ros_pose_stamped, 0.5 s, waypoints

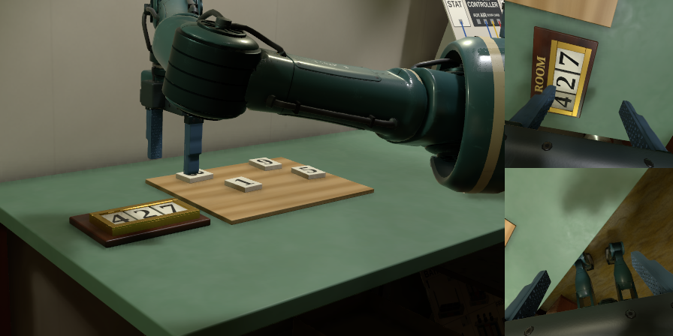R 416 4 280, 0 0 -100, 0 -100 0, 110. L 227 585 118, -1 1 -100, -77 -64 0, 87. Base. Camera -773 468 385, 96 0 -27, 1 -100 5
right_pose: {position: {x: 0.4164, y: 0.0039, z: 0.2803}, orientation: {x: -1.000, y: 0.000, z: 0.000, w: 0.000}}
right_gripper: {position: 0.1100}
left_pose: {position: {x: 0.2269, y: 0.5846, z: 0.1177}, orientation: {x: -0.904, y: 0.427, z: 0.003, w: 0.001}}
left_gripper: {position: 0.0865}
base: {forward: 0.0000, left: 0.0000, turn_left: 0.000}

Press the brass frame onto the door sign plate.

finished: true
